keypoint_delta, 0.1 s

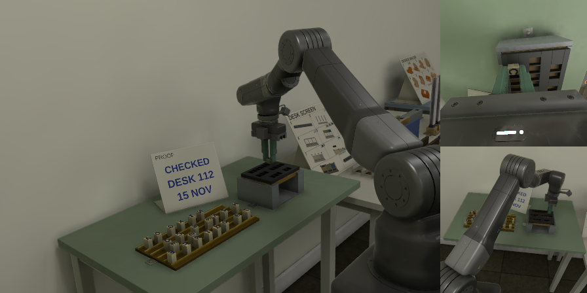R 134 501 1435, 0 100 -1, 74 0 -68, 19. Base. Camera 609, -2 30 95, 100 6 0

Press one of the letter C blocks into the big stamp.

R500509499514499488486499513 B500500500
